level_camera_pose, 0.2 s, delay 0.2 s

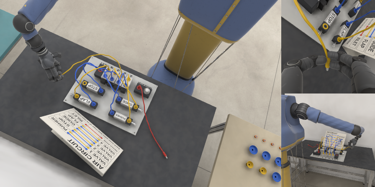R -378 1122 475, 31 87 -39, 9 -43 -90, 2, tips 0 -15 157, 15 7 161, -15 14 160. Base. Camera 1251, 10 94 32, 99 -10 0
R406781369531587461509457410002t500500500i500500500m500500500 B500500500

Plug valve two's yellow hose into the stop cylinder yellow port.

R411776371542577451480455413000t500515491i500486490m500485492
